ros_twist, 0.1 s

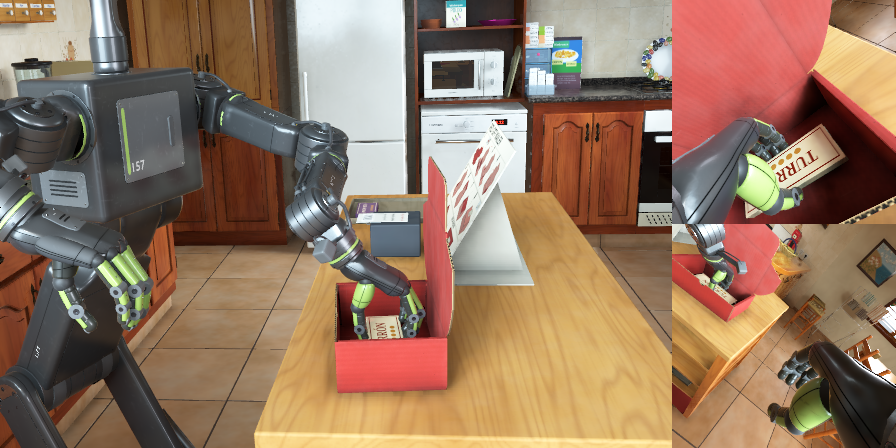R 416 -471 207, 12 8 -99, 86 49 15, 34, tips 15 23 124, 20 72 126, 4 72 126, -13 72 121, -27 74 109. L 568 -56 37, 0 1 -100, -90 -44 -1, 50, tips 15 -13 125, 21 -78 125, 4 -79 125, -13 -79 122, -27 -75 109. Base. Camera 1001 -1050 518, -44 86 -27, 89 45 -4

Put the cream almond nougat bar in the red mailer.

right_twist: {linear: {x: 0.000, y: 0.000, z: 0.000}, angular: {x: 0.00, y: 0.00, z: 0.00}}
right_gripper: {position: 0.034}
right_thumb: {thumb_x: 0.000, thumb_y: 0.000, thumb_z: 0.000}
right_index: {index_x: 0.000, index_y: 0.000, index_z: 0.000}
right_middle: {middle_x: 0.000, middle_y: 0.000, middle_z: 0.000}
right_ring: {ring_x: 0.000, ring_y: 0.000, ring_z: 0.000}
right_little: {little_x: 0.000, little_y: 0.000, little_z: 0.000}
left_twist: {linear: {x: 0.000, y: 0.000, z: 0.000}, angular: {x: 0.00, y: 0.00, z: 0.00}}
left_gripper: {position: 0.053}
left_thumb: {thumb_x: 0.002, thumb_y: 0.012, thumb_z: 0.000}
left_index: {index_x: 0.000, index_y: -0.013, index_z: 0.002}
left_middle: {middle_x: -0.001, middle_y: -0.012, middle_z: 0.002}
left_ring: {ring_x: 0.000, ring_y: -0.021, ring_z: 0.001}
left_little: {little_x: -0.001, little_y: -0.032, little_z: 0.000}
cmd_vel: {linear: {x: 0.000, y: 0.000}, angular: {z: 0.00}}
